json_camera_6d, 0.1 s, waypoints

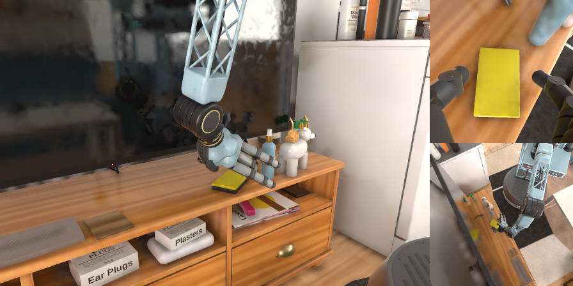R 50 77 916, 31 50 80, 90 11 -42, 92, tips 0 -59 176, 30 125 157, 0 56 178, -30 125 157. Camera 391, 0 -96 -29
{"arm": {"position": [0.050, 0.077, 0.916], "rotation": [0.306, -0.856, 0.418, 0.899, 0.114, -0.424], "gripper": 0.092, "thumb": [0.000, -0.059, 0.176], "index": [0.030, 0.125, 0.157], "middle": [0.000, 0.056, 0.178], "ring": [-0.030, 0.125, 0.157]}}

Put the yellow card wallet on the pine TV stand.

{"arm": {"position": [0.050, 0.081, 0.918], "rotation": [0.301, -0.860, 0.411, 0.897, 0.110, -0.427], "gripper": 0.092, "thumb": [0.000, -0.058, 0.175], "index": [0.030, 0.125, 0.157], "middle": [0.000, 0.057, 0.178], "ring": [-0.030, 0.125, 0.157]}}
